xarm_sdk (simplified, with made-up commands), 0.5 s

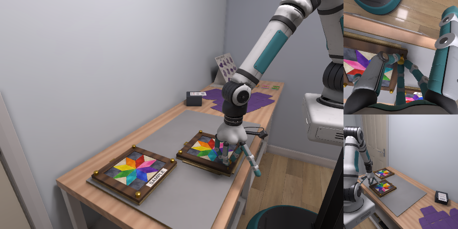R 397 313 75, 0 0 -100, 70 71 0, 14, tips 0 -15 147, 108 -35 134, 9 12 147, -8 12 147, -110 -35 132. Base. Camera 295 937 520, 43 -81 -40, -89 -46 -3
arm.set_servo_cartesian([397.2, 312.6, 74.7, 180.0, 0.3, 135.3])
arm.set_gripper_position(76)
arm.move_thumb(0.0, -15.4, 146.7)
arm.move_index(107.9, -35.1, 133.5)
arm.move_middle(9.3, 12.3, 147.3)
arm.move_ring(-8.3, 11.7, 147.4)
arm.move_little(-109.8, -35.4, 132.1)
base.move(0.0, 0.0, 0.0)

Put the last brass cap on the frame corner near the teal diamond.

arm.set_servo_cartesian([396.7, 316.7, 68.0, 180.0, -0.4, 135.3])
arm.set_gripper_position(0)
arm.move_thumb(0.0, -13.7, 146.3)
arm.move_index(107.7, -35.1, 133.6)
arm.move_middle(8.1, 11.0, 146.7)
arm.move_ring(-6.6, 9.7, 146.3)
arm.move_little(-110.5, -35.4, 131.6)
base.move(-0.1, 0.0, 0.0)
